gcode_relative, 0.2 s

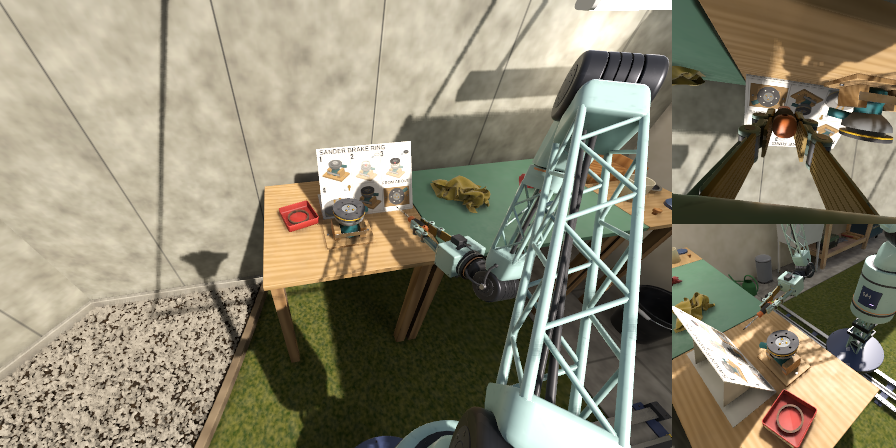R 724 -252 109, 97 17 -19, -17 99 3, 31. Base. Camera 62 194 778, 73 -14 -67, -19 -98 0

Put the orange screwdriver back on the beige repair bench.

G91 G1 X-5.9 Y-10.3 Z-34.5 A-1.1 B2.0 C-6.7 S1.0
